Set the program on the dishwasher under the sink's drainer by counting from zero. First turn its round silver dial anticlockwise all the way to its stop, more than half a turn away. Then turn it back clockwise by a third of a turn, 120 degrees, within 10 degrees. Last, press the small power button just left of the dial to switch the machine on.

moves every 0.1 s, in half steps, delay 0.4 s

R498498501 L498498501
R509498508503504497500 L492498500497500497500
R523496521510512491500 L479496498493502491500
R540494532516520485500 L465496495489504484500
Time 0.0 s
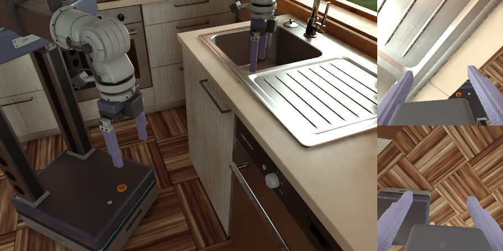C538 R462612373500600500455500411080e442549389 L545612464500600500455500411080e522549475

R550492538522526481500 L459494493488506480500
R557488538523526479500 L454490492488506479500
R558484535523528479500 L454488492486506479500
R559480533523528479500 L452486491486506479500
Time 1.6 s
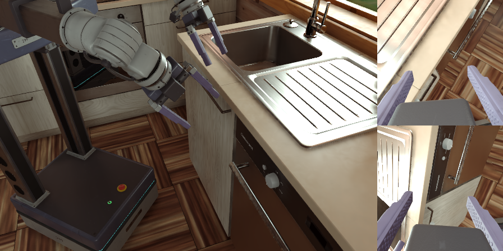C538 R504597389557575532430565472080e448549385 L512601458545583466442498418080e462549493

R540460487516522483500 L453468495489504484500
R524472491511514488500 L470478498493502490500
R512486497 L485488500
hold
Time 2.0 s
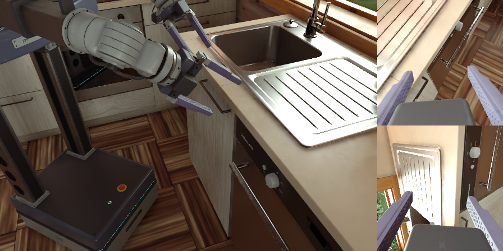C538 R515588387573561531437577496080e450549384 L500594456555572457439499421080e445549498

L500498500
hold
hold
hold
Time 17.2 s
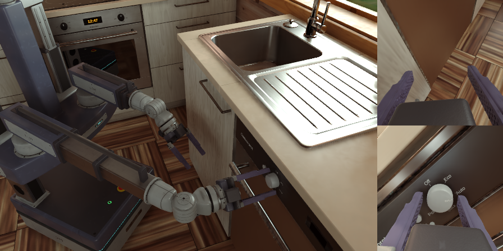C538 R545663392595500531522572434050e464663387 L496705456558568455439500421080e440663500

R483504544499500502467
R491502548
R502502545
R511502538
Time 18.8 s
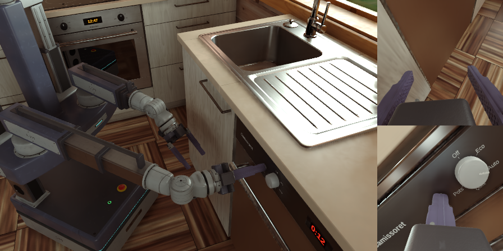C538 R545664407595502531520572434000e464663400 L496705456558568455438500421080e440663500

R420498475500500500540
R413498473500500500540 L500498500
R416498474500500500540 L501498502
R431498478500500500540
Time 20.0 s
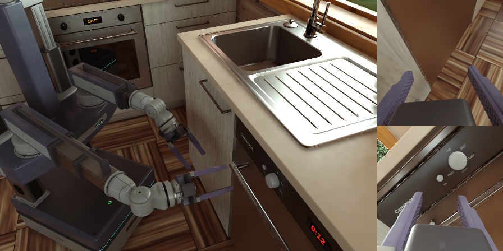C538 R519664398595502531520572434055e439663394 L496705456558568455438500421080e440663500

hold
R501498502
hold
hold
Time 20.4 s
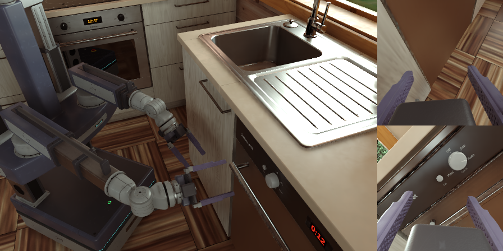C538 R519664398595502531520572434080e440663394 L496705456558568455439500421080e440663500

hold
hold
hold
hold
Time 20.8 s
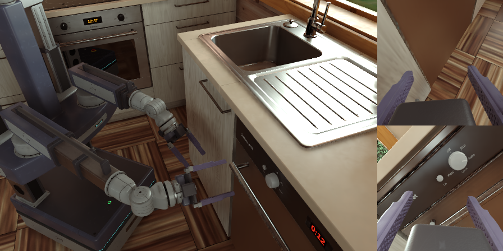C538 R519664399595502531520572434080e440663395 L496705456558568455439500421080e440663500

hold
hold
hold
hold
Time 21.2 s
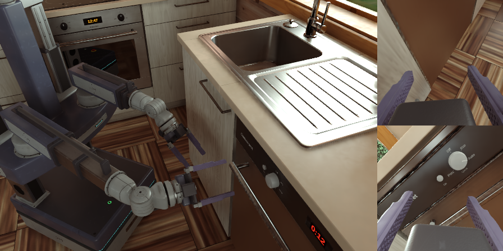C538 R519664399595502531520572434080e440663395 L496705456558568455439500421080e440663500

hold
hold
hold
hold
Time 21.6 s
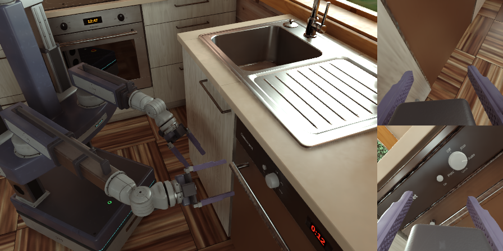C538 R519664399595502531520572434080e440663395 L496705456558568455439500421080e440663500

hold
hold
hold
hold
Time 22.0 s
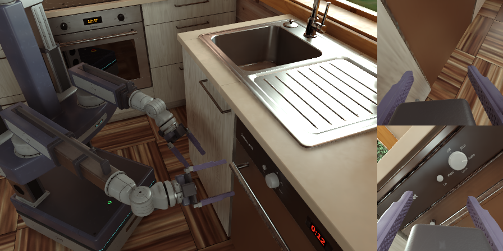C538 R519664399595502531520572434080e440663395 L496705456558568455439500421080e440663500

done
